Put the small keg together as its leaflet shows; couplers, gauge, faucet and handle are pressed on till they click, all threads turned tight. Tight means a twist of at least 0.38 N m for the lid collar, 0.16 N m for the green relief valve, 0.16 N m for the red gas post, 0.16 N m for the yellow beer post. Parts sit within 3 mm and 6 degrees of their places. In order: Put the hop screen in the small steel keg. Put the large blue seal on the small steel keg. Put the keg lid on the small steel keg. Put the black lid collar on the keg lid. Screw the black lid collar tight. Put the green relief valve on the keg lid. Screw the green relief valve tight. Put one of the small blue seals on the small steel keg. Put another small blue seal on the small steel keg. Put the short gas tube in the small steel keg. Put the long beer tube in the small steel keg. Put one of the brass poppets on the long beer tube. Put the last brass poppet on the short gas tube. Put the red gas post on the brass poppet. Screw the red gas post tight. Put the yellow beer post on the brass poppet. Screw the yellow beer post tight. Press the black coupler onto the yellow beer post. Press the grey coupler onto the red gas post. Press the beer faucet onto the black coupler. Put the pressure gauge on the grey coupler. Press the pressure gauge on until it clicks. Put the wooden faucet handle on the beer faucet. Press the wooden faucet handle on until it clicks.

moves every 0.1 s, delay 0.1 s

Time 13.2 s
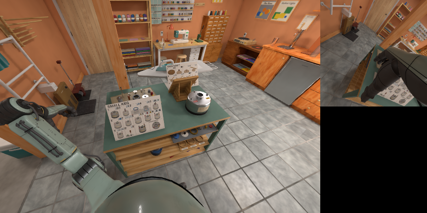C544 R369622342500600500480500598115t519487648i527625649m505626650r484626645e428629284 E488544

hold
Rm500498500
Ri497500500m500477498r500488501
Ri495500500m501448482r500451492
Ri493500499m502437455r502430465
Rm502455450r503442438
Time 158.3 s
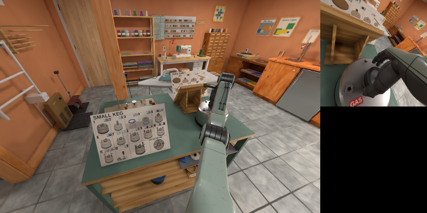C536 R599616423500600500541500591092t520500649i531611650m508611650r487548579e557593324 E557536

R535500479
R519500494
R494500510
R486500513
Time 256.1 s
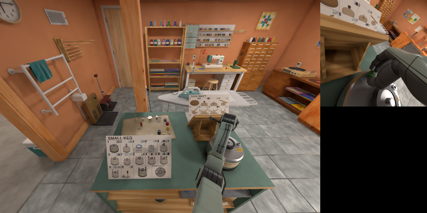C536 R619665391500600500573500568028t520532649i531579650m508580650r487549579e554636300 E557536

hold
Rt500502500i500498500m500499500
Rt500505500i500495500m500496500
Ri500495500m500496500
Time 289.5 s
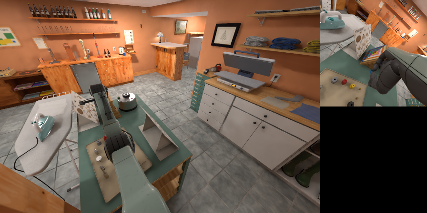C536 R393626411497600504446495584000t522543629i525570631m508554579r487551570e456600316 E557536

B555499486
B558499487
B560499486
B561499485
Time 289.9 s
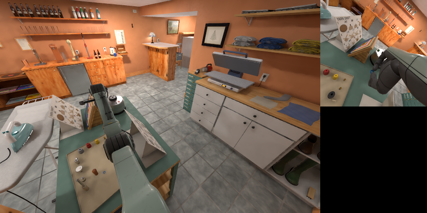C536 R393626411497600504446495584000t522543629i525570631m508554579r487551570e455600315 E557536

B562499486
B562499486
B560499486
B558499486
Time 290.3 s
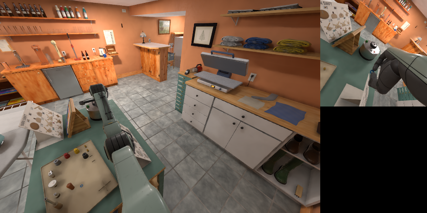C536 R393626411497600504446495584000t522543629i525570631m508554579r487551570e455600315 E557536

B556499486
B552499488
B547499489
B543500490
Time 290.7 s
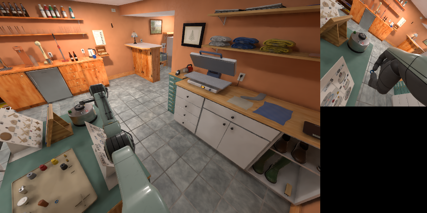C536 R393626411497600504446495584000t522543629i525570631m508554579r487551570e456600316 E557536

B537500492
B531500492
B524500493
B517500496
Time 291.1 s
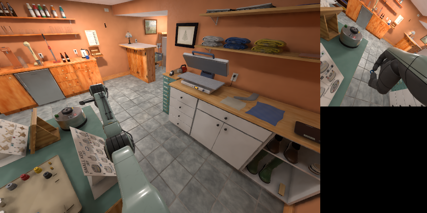C536 R393626411497600504446495584000t522543629i525570631m508554579r487551570e457600317 E557536

B510500497
hold
hold
hold
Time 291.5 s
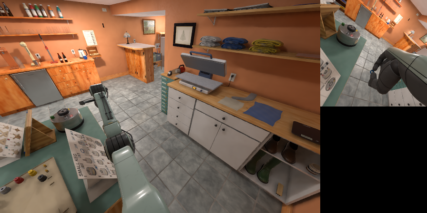C536 R393626411497600504446495584000t522543629i525570631m508554579r487551570e459600318 E557536

B502500501
B504500504
B507500509
B511500513
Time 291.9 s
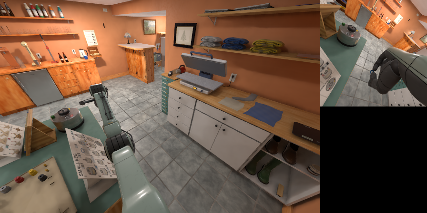C536 R393626411497600504446495584000t522543629i525570631m508554579r487551570e459600318 E557536

B514500516
B517500520
R500500500 B521500524
B524501528
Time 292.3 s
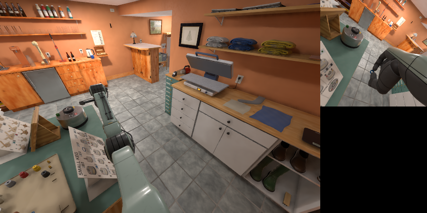C536 R393626411497600504446495584000t522543629i525570631m508554579r487551570e459600317 E557536

B527501531
B530501533
B533501536
B535501540
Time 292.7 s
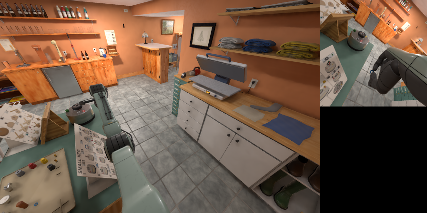C536 R393626411497600504446495584000t522543629i525570631m508554579r487551570e459600317 E557536

B538502543
B541502546
R499500499 B544502547
Rt501505498i500497499m500500499r500500499 B546502550
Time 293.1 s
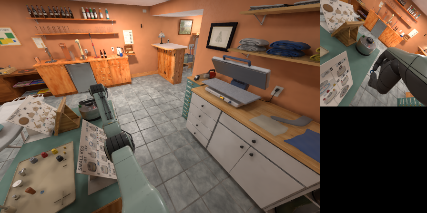C536 R393626411497600504446495584000t522543629i525570631m508554579r487551570e458600317 E557536

B548503554
B550503556
B552503557
B554503559
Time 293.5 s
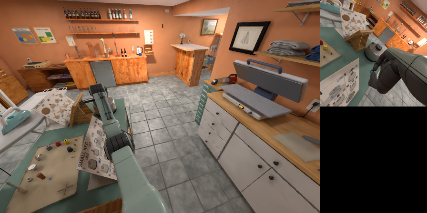C536 R393626411497600504446495584000t522543629i524570631m508554578r487551569e458600317 E557536

R500500500 B555503561
B557504563
B558504565
B559504565
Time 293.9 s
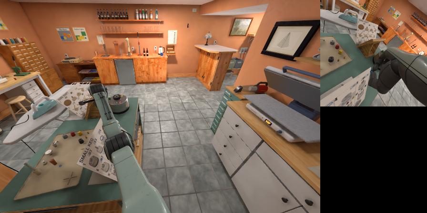C536 R392626411497600504446495584000t522543629i524570631m508554578r487551569e458600317 E557536

B560504565
B561504567
B562504568
B562504569
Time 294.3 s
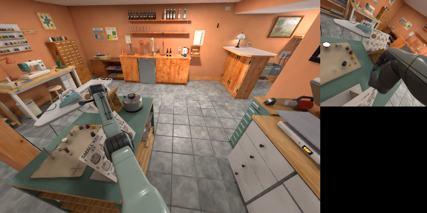C536 R392626411497600504446495584000t522543629i524570631m508554578r487551569e458600317 E557536

B562505569
B562505569
R499500500 B562505567
B562504566
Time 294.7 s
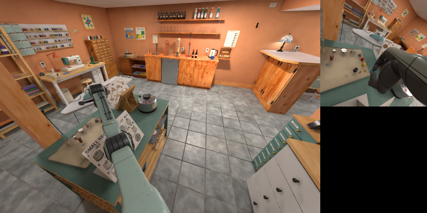C536 R392626411497600504446495584000t522543629i524570631m508554578r487551569e458600317 E557536

B561504566
B560505567
B560505567
B559504563
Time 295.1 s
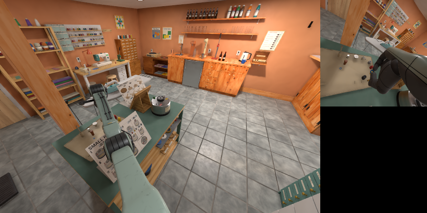C536 R392626411497600504446495584000t522543629i524570631m508554578r487551569e458599317 E557536

B557504561
Rt500503498i501496497 B556504561
B554504558
B552504555
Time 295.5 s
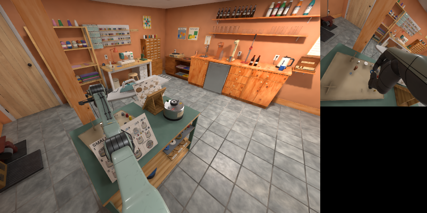C536 R392626411497600504446495584000t522543629i524570631m508554578r487551569e458599317 E557536

B551503553
R500500500 B549503550
B546503548
R500500500 B544502545
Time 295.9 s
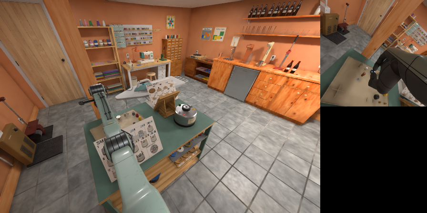C536 R392626411497600504446495584000t522543629i524570630m508554578r487551569e458599317 E557536

B542502541
B539502540
B536502537
B533501532
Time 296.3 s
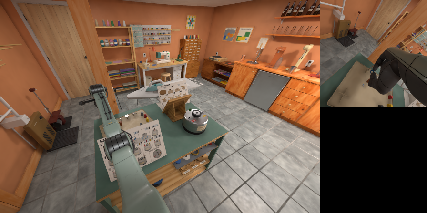C536 R392626411497600504446495584000t522543629i524570630m508554578r487551569e458599317 E557536

B531501529
R501499500 B528501527
B525501524
B522500519
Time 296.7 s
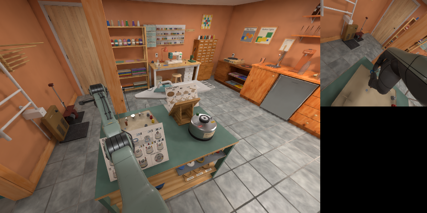C536 R393626411497600504446495584000t522543629i524570630m508554578r487551569e458599317 E557536

B519500516
R501500500 B515500515
B512500513
B509500510
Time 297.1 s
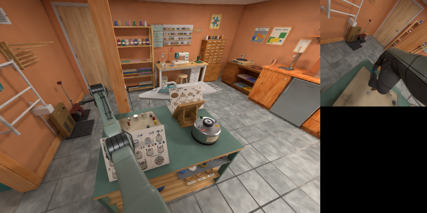C536 R393626411497600504446495584000t522543629i524570630m508554578r487551569e458600317 E557536

B505500507
hold
hold
R515502500 B500500500
